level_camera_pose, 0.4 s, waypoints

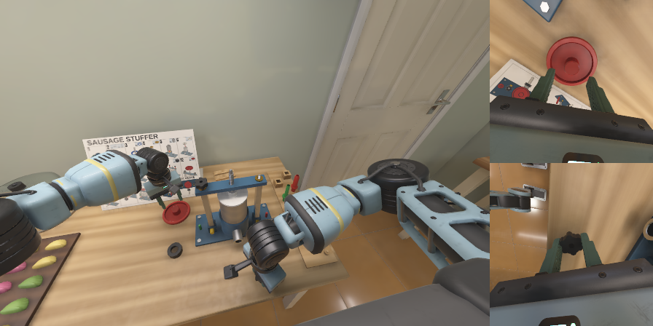R 45 553 154, 0 100 0, -57 0 82, 32. L -286 525 393, 0 100 1, -79 0 -61, 54. Base. Head -12 40. Camera 1364, 0 64 77, 100 0 0
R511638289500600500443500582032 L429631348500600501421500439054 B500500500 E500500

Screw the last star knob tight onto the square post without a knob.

R510617298500600500415500553023 E499500
